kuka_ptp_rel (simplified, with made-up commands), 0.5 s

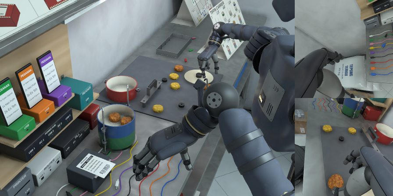R joints 113 130 -116 76 118 -89 -75, 127 -615 99, -15 30 -94, 89 46 0, 40, tips 15 9 125, 15 84 125, 6 44 75, -10 40 66, -21 39 60. L joints 75 61 -42 124 71 -102 50, 475 270 375, 0 0 -100, -100 0 0, 96, tips 15 12 123, 21 -106 124, 4 -106 125, -13 -107 122, -28 -104 102. Torso joints 787. Base. Camera 575 861 973, -8 -82 -56, -100 8 2

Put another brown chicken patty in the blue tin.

R: PTP_REL {A1 4.20, A2 -0.79, A3 -7.36, A4 -4.00, A5 -0.73, A6 2.37, A7 -3.86}
R: GRIP(37.4)
R: SET_thumb({thumb_x 0.0, thumb_y 2.9, thumb_z 0.0})
R: SET_index({index_x 0.0, index_y -2.9, index_z 0.1})
L: PTP_REL {A1 0.03, A2 -0.05, A3 -0.02, A4 -0.01, A5 -0.01, A6 -0.04, A7 0.02}
